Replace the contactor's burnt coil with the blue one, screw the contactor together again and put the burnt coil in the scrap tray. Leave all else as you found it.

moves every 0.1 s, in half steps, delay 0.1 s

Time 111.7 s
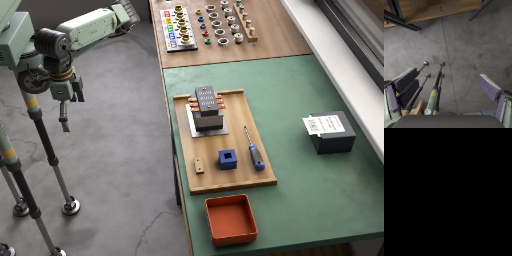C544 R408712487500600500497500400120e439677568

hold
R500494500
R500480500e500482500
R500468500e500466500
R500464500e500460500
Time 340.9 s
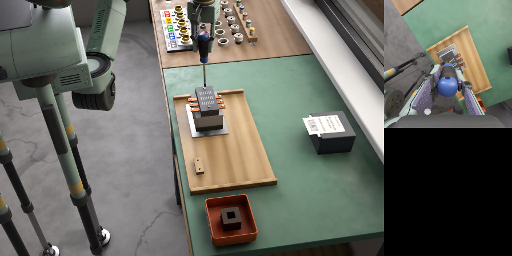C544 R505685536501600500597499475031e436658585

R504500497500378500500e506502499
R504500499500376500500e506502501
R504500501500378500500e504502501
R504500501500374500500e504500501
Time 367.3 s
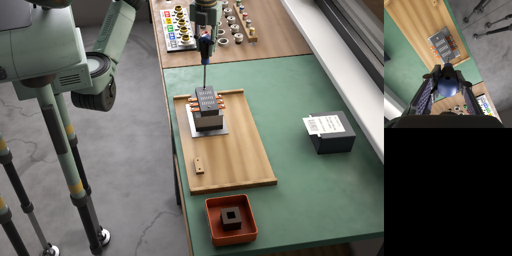C544 R506687537500600500411500546031e445668589

R501508496500624500500e502506502
R500508498500624502500e502504502
R500508498500626502500e500504502
R498508498500626500500e498504502
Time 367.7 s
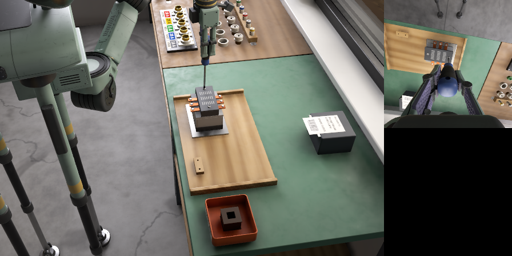C544 R506687536500600500480500598031e447669589

R496508498500626500500e498504502
R496508499500626500500e498504504
R496508501500626500500e498504504
R498508502500624500500e496504503
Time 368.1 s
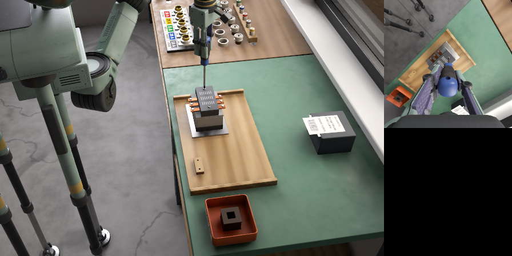C544 R505687536500600500572500569031e447669589

R498508502502626500500e496502503
R498508502502626500500e496502503
R498508504500626500500e494502503
R499508504500624500500e494504503
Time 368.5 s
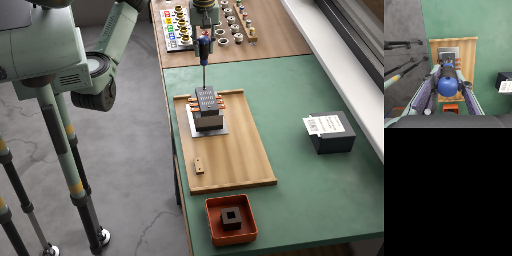C544 R505687536500600500599500486031e446669589

R499508504500626500500e496504503
R501508504500624500500e496502503
R501508504500628500500e496502503
R501508504500616500500e496504503
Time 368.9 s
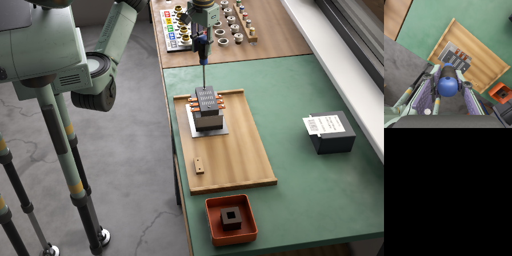C544 R504687537500600500551500414031e445669589

R502508502500574500500e498504504
R502508502500532500500e498502502
R502508500
hold
